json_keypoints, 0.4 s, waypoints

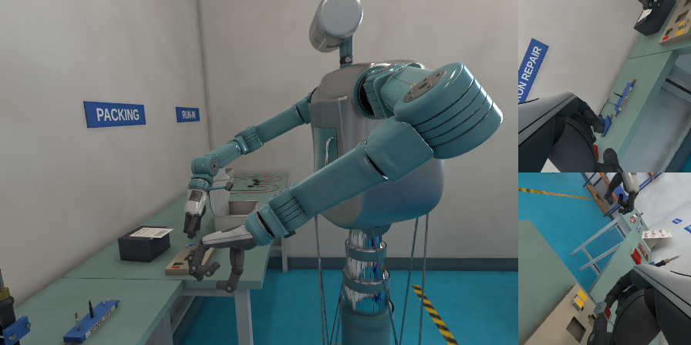R 535 5 87, 20 -2 -98, 23 97 3, 6, tips 18 31 107, 18 61 108, 6 45 66. L 477 344 112, 41 19 -89, -86 40 -31, 16, tips 17 -25 106, 17 -68 108, 7 -43 74. Base. Camera 429 898 421, -11 -98 -17, -99 12 -6
{"right": {"points": [510.6, 7.8, 204.3, 531.7, -7.7, 86.5, 537.7, 18.1, 87.1], "thumb": [17.7, 31.3, 106.6], "index": [18.4, 60.9, 107.9], "middle": [6.5, 44.6, 66.3]}, "left": {"points": [428.0, 321.2, 219.4, 461.7, 351.4, 106.9, 492.4, 337.1, 117.8], "thumb": [16.9, -25.4, 106.5], "index": [17.0, -68.5, 107.9], "middle": [6.6, -43.5, 73.8]}, "base": [0.0, 0.0, 0.000]}

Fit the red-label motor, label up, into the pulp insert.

{"right": {"points": [561.1, 34.9, 167.0, 583.9, 19.2, 49.8, 588.6, 38.7, 49.8], "thumb": [17.7, 35.3, 104.7], "index": [19.0, 54.7, 104.6], "middle": [6.5, 44.6, 63.1]}, "left": {"points": [427.9, 321.3, 219.4, 461.5, 351.6, 106.8, 492.5, 337.1, 117.9], "thumb": [16.9, -24.7, 106.4], "index": [17.0, -68.4, 108.0], "middle": [6.7, -43.5, 73.9]}, "base": [-0.1, -0.1, 0.000]}
